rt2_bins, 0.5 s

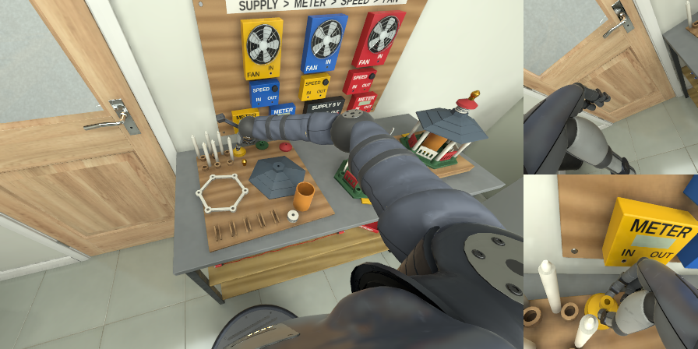R 743 -206 47, 20 28 -94, 81 -59 0, 7, tips 15 31 124, 16 62 126, 7 44 70, -10 40 62, -21 39 57. L 421 340 312, 0 0 -100, -100 0 0, 96, tips 15 12 123, 21 -106 124, 4 -106 125, -13 -107 122, -28 -104 102. Base. Camera 121 -32 599, 59 -27 -76, -41 -91 0

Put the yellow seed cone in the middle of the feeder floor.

0 111 109 165 128 128 128 255 128 128 128 128 128 128 128 128 127 128 128 127 128 129 127 128 128 128 128 128 128 0 128 128 128 128 128 128 128 128 128 128 128 128 128 128 128 128 128 128
